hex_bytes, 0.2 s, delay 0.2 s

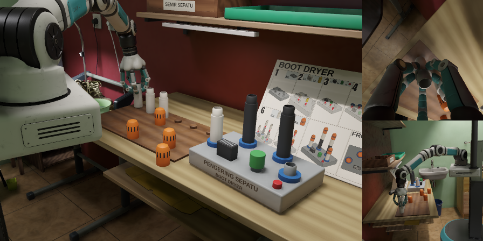R -184 402 1369, 13 99 5, 61 -4 -79, 36, tips 0 -24 147, 23 -7 147, 16 22 147, -16 22 147, -23 -8 147. Base. Camera 1254, 0 37 93, 100 -1 0

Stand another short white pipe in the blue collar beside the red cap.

800800800800800800E4980082D7EC7B28197CF7D77CE7E082A7CD7DF83A80F7DA800800800
